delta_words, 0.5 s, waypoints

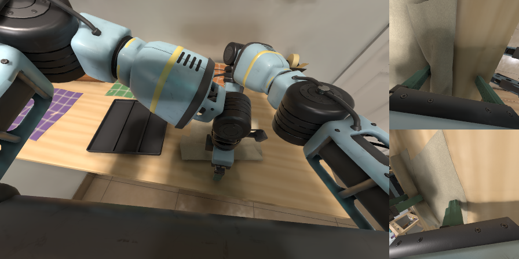R 123 414 364, -10 84 -53, 15 54 83, 0. L 75 412 172, 1 100 -1, -18 -1 -98, 105. Base. Head 5 55. Camera 430, 0 82 57, 100 0 0

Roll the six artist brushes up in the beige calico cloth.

R right 1 up 1 tipaway 1 open 4 L right 1 up 1 away 1 tipaway 0 close 1
